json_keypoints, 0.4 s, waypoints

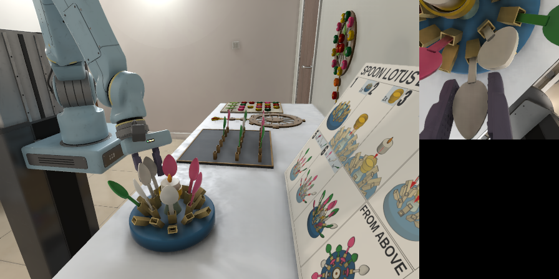R 419 -260 76, 29 -26 -92, -64 -77 2, 31. Camera 663 -674 315, -21 92 -33, 98 21 -4
{"arm": {"points": [384.0, -228.8, 187.0, 435.1, -240.6, 76.1, 402.9, -279.5, 76.9]}}

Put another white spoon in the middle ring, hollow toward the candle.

{"arm": {"points": [383.6, -229.0, 187.0, 437.6, -237.3, 76.1, 399.7, -283.2, 77.0]}}
